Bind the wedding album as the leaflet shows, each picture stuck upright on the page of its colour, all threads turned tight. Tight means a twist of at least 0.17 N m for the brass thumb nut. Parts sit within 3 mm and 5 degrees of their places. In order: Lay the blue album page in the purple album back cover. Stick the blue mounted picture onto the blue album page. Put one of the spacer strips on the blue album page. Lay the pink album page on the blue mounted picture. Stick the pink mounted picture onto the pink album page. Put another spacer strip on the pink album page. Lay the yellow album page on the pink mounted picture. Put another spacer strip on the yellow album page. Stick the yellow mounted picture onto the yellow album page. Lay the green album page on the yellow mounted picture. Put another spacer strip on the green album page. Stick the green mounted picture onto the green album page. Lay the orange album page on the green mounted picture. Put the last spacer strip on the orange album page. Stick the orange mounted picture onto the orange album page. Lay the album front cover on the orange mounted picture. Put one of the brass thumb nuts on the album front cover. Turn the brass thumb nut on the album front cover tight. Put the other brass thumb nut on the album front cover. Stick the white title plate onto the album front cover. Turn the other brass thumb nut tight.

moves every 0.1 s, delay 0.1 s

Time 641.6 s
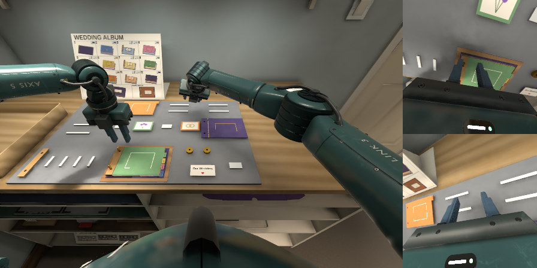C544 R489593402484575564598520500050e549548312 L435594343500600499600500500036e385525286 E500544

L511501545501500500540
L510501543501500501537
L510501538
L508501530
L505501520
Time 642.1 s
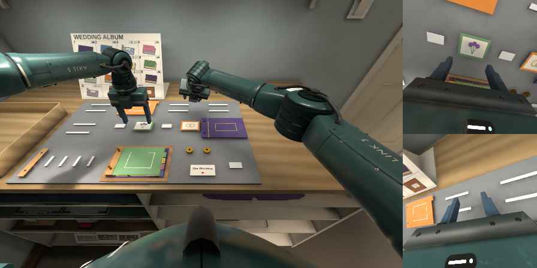C544 R489593402484575564598520500050e549548312 L442594366500600499600500500081e403528301 E500544

L502501512
L501500505
L500500501
hold
hold
hold
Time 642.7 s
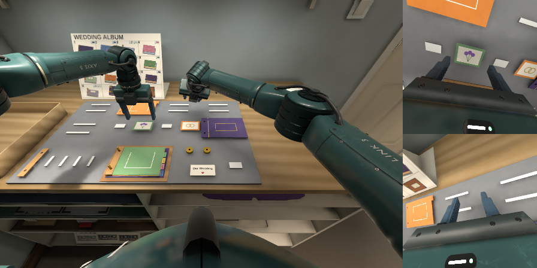C544 R489592402484575564598520500050e549548312 L443595371500600500600500500086e408530305 E500544

L499506501
L498513502
L498518503500501500500
L499518503
L499515501
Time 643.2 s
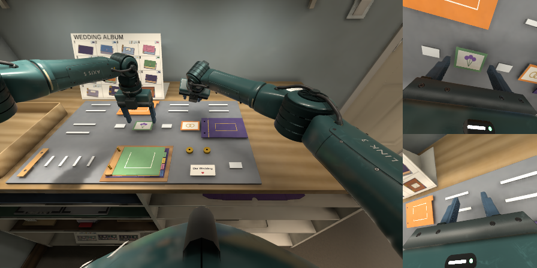C544 R489593402484575564598520500050e549548312 L442600372500600500600500500086e409532305 E500544

L499511500
L500505500
L500502500
hold
L500500500500500500482
hold
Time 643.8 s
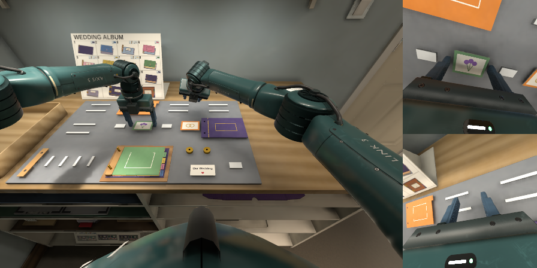C544 R489592402484575564598520500050e549548312 L442605372500600500600500500086e409535306 E500544

hold
L500500500
hold
hold
L500494500
L500487499
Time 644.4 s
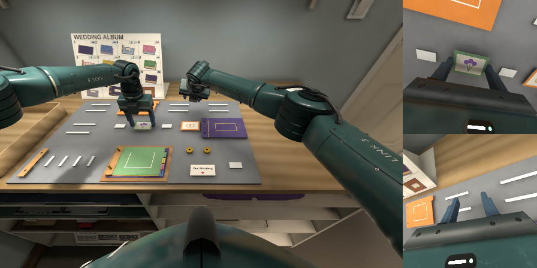C544 R489592402484575564598520500050e549548312 L442605372500600500600500500074e409535306 E500544

L502478493
L504474485
L506482471499500500500
L509493459e476486483
L510499453
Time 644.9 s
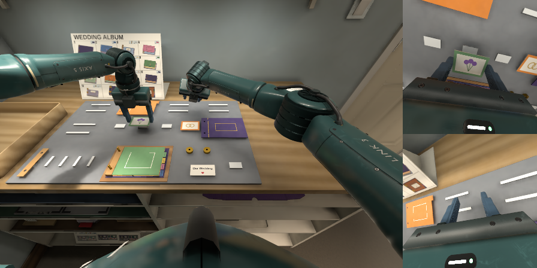C544 R489593402484575564598520500050e549548312 L443594365500600500600500499074e403528302 E500544

L511500452
L511501452
L511501454
L509501460
L507501468
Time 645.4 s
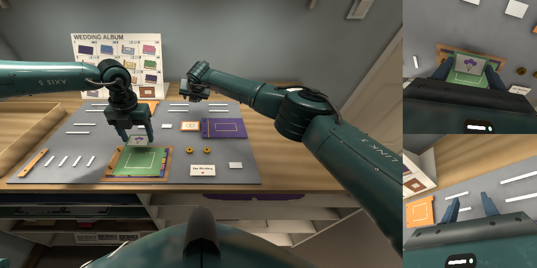C544 R489593402484575564598520500050e549548312 L449594338499600500600501499074e392524293 E500544

L505501479e494497494
L503501488e498496497
L502500494
L501500498
L500500500500500499500
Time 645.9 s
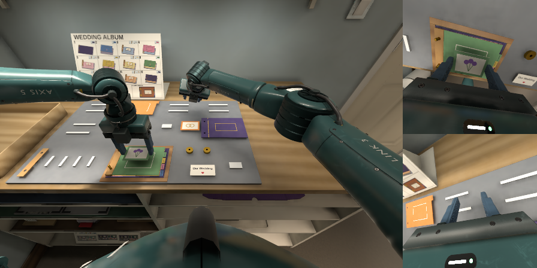C544 R489593402484575564598520500050e549548312 L451595328499600500600501500074e389523290 E500544

hold
hold
hold
L500505500
L500511500
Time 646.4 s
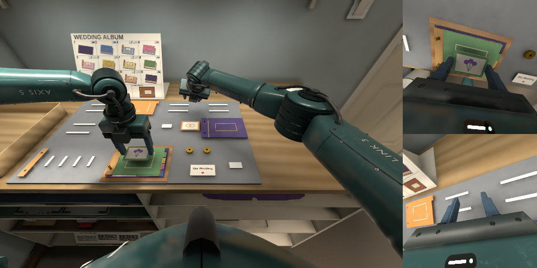C544 R489592402484575564598520500050e549548312 L451595328500600500600500500074e389523289 E500544

L500514500
L500514500
L500512500
L500508500
L500504499
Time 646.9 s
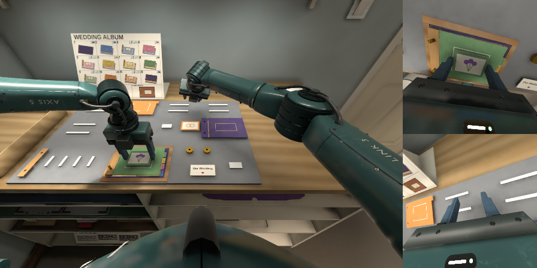C544 R489592402484575564598520500050e549548312 L451601328500600500600500500074e389526291 E500544

L500502499500500500510
L500501500500500501508
hold
hold
hold
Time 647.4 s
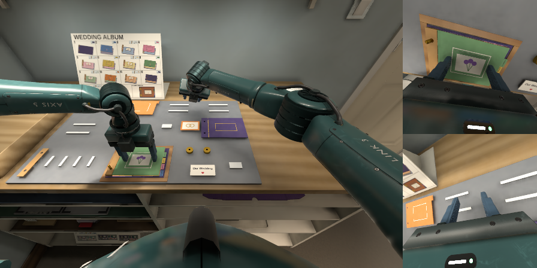C544 R489593402484575564598520500050e549548312 L451603327499600500600501500082e389527291 E500544

hold
L500497500
L500494500500500499464
L500495500
L500498500500500500500
hold
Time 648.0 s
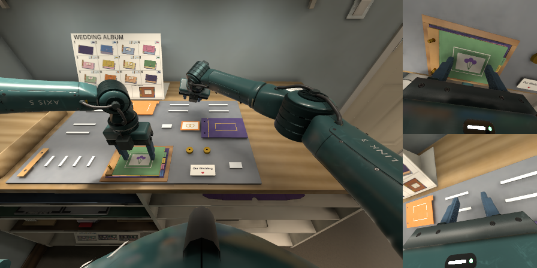C544 R489592402484575564598520500050e549548312 L451601328500600500600500500068e389526291 E500544

hold
L500502500
L500503500
L500504500
L500505500
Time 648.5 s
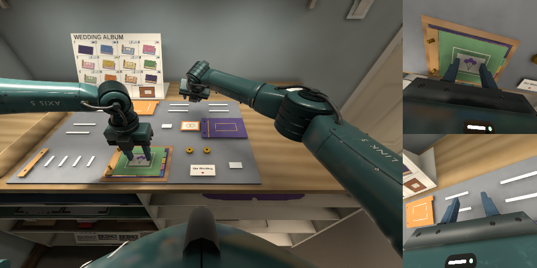C544 R489593402484575564598520500050e549548312 L451602328500600500600500500046e389526291 E500544

L500505500
L499505500
hold
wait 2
L499499500
L500491502500500500500
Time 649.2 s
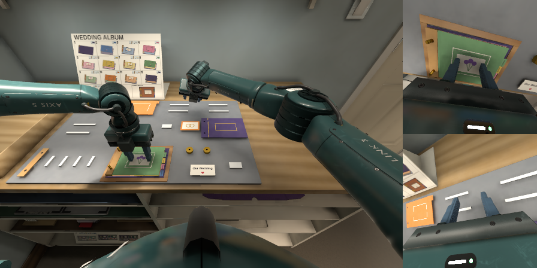C544 R489592402484575564598520500050e549548312 L451602328500600500600500500046e389527291 E500544

L501481510503500499500
L503476521506499499500
L504483536510499498500e506493504
L505493548513499496504e510496508
L506498553514499496500
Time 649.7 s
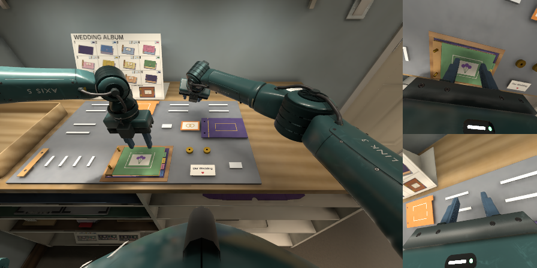C544 R489592402484575564598520500050e549548312 L452594337502600509600498500046e390524291 E500544

L506499554515499496500
L506499554515498496500
L506499554515498496500
L506498554515499496500
L506498553515499496500
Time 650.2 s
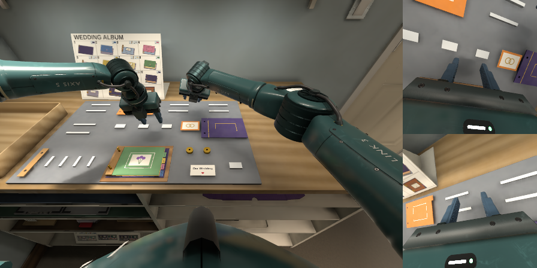C544 R489593402484575564598520500050e549548312 L456593367509593535599489502050e397527297 E500544

L506498553515498496500e517508512
L505498551515498496500e518509512
L504498544513499496500e516509510
L504499535511499497500e514509508
L503499524508499498500
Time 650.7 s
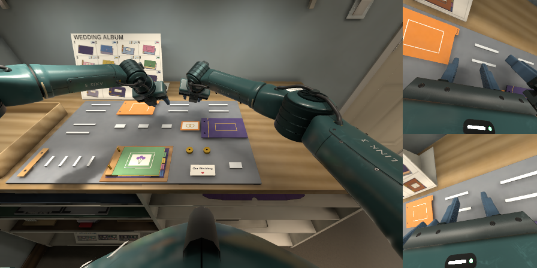C544 R489593402484575564598520500050e549548312 L459592394515580558598481501050e406532304 E500544

L502500514505500499500
L501499507
L500500502
hold
hold
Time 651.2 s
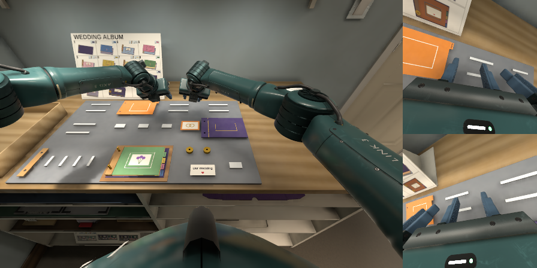C544 R489592402484575564598520500050e549547312 L460591402516575564598479500050e410534306 E500544

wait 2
B500503500
B500508500
B500514500
B500519500
B500523499
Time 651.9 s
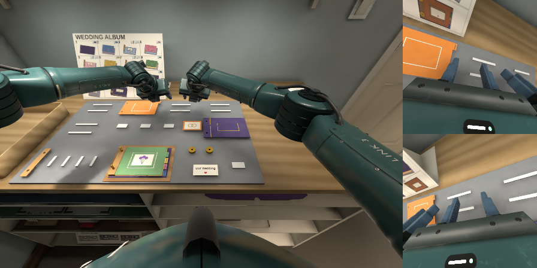C544 R489592402484575564598521500050e549548312 L460591402516575564598480500050e409534306 E500544

B500527499
B500531500
B500533500
B500534499
B500535499
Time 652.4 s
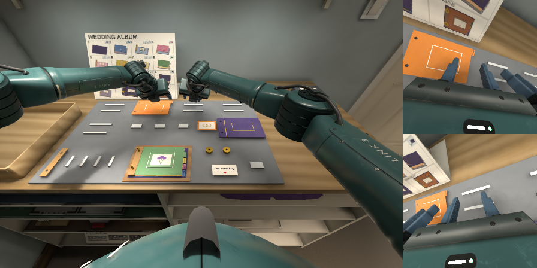C544 R489592402484575564598520500050e549548312 L460591402516575564598479500050e410534306 E500544

B500535499
B499533500
B499531500
B500529499
B500525499
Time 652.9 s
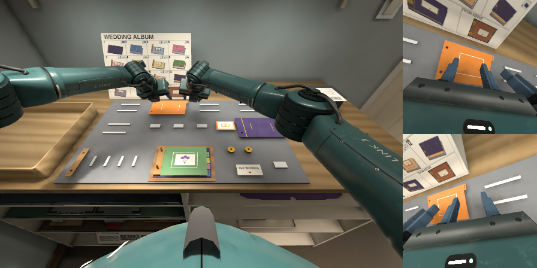C544 R489592402484575564598520500050e549548312 L460591402516575564598479500050e410534306 E500544

B500521500
B500516500
B500511500
B500505500
hold
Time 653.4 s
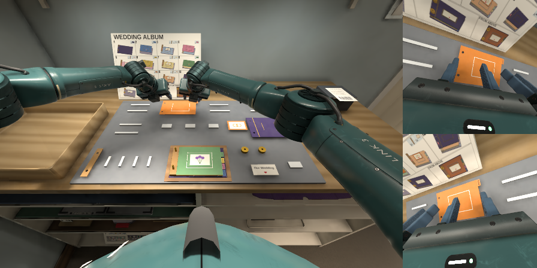C544 R489592402485575564598520500050e549548312 L460591402516575564598479500050e410534306 E500544

hold
hold
hold
hold
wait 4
R500508500 L500508500
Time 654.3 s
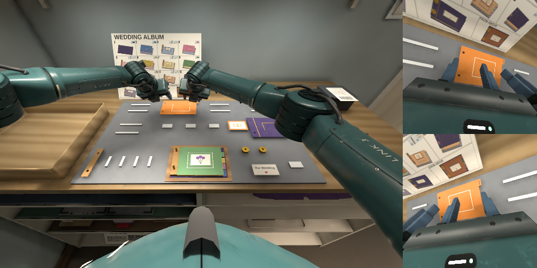C544 R489592402484575564598520500050e549548312 L460591402516575564598479500050e410534306 E500544

R499516499 L500517500
R498521499500499500500 L500521499
R499520500 L501519499
R499516500 L502516500
R498511500 L502510500
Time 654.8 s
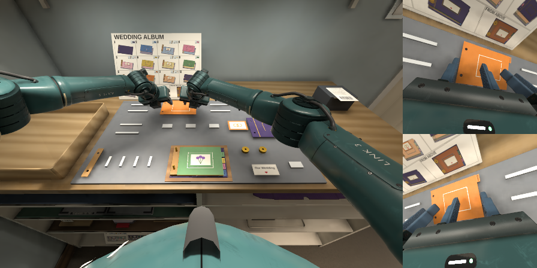C544 R488600402484575564598521501050e548552311 L460599402516575564598479500050e410538306 E500544

R497505499 L503505500
R495501499 L504501500
R495500500 L505500500
R495499500 L505499500
R495492499 L505493500500500499500
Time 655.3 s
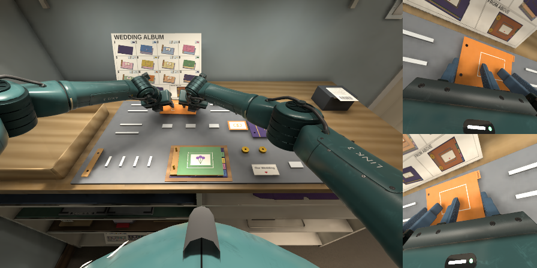C544 R487603402484575564598520500051e545553311 L461602402515575564598480500050e412540307 E500544

R495484498 L505485499
R497475493 L507476494
R500471486 L510471486
R506478473 L516478472
R510490459 L521491460e486483491
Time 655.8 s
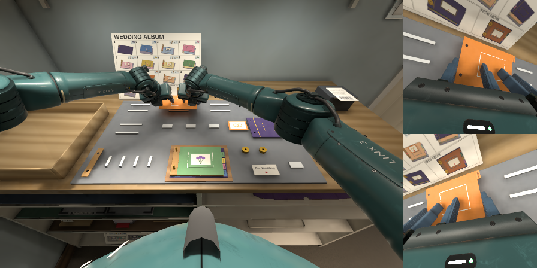C544 R488594399485575564598519500051e551548312 L463593399515575564598480501051e409535306 E500544

R513497453 L523498454
R513500452 L524500452
R513501452 L524501452
R513502452 L524500452
R513502451 L524500452e497498498
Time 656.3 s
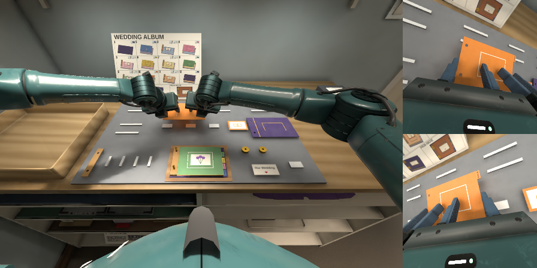C544 R498592375485575564598519500051e575547310 L472591375514575565598481501051e402529301 E500544

R513501451500498502500 L524501452e503497501
R513501451 L525501452500501498500e506497503
R512501452 L525501452
R511501453e518499491 L524501453
R511501455 L523501455
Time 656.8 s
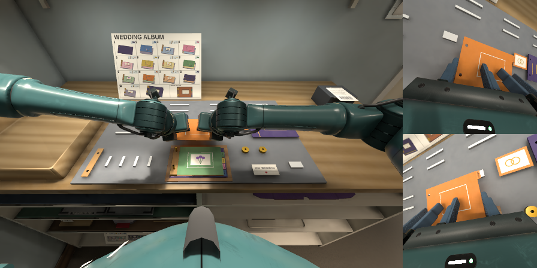C544 R508593349485575565598520500051e590549304 L482592349514575565598481502051e403528302 E500544

R508501462 L521500462
R505501470 L518500470e515500508
R501500479 L514500480
R498500486 L511500487
R496500493
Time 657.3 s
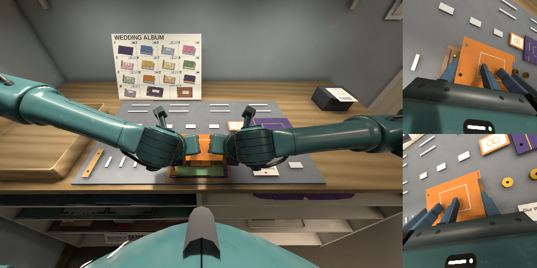C544 R515595331485575564598519500052e598549300 L488593331513575565598481502051e410530306 E500544

L507499498
hold
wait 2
R489500495 L502501495
R484502491 L498503491
R481504488500499502500 L495504489
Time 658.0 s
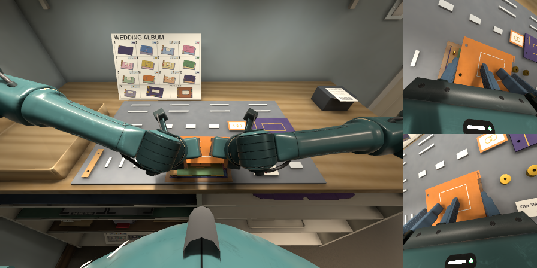C544 R514595329485575564598519500052e597550300 L488594329513575565598481502051e410530306 E500544

R481504488 L494504490
R485504491 L498505492
R489504495 L502505496
R492505497 L505504498
R493504498 L506504499
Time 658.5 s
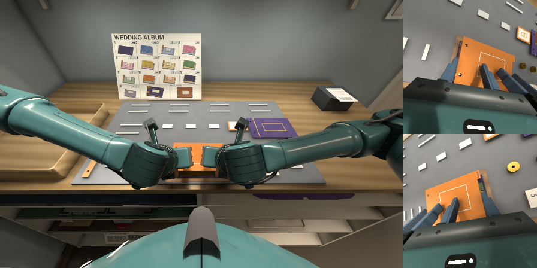C544 R510598325486575564598519499052e591553303 L483597325513575565598481502052e406532304 E500544

R493503499 L506504499
R493503499 L506504499
Le502498501
hold
R494498499
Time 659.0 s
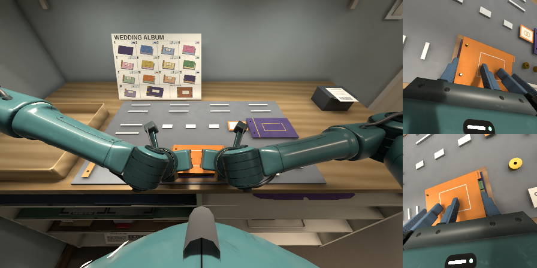C544 R510600325486576564598519499052e591554303 L483599325513575565598481502051e406533304 E500544

hold
hold
R496499499 L505499499
R498499499 L503500499
R500499499 L500500499500502498500
R502499499 L497500499
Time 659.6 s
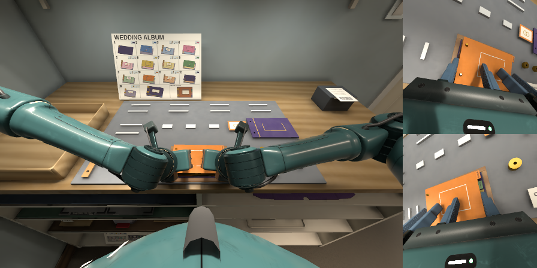C544 R510600325485575564598520500050e592554303 L483599325514575565598480501050e406533304 E500544

R504499500 L496500500
R505499500 L496499500
R503494500 L497494500
R501488502500498499500e503489501 L497487500
R503483509498492496500e509481498 L491483500497500500500
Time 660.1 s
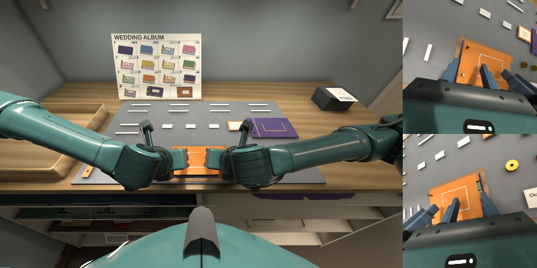C544 R511598324483575564598521501050e595554301 L481597324516575564598479500050e403532302 E500544

R507483515496485493500e517477492 L482483501494500501500
R510490521495479491500e522477488 L468490502491501503500
R512498526494475489516 L455499502487502504481
R512502528493473488500 L449504502485501504500
R513502527493472488500 L449504501485501504500
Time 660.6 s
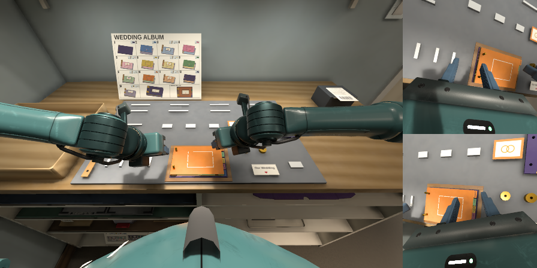C544 R516593335476584549594506535055e603542297 L465591325513585551599484501045e388526289 E500544

R515503527494472488500 L450504501486502504500e475501464
R514503527494472488500 L449504501486502504500
R514502527494472488500 L449503501485501505500
R515502526494472487500 L448503501485501505500
R516502527494472487500 L450503501485502505500
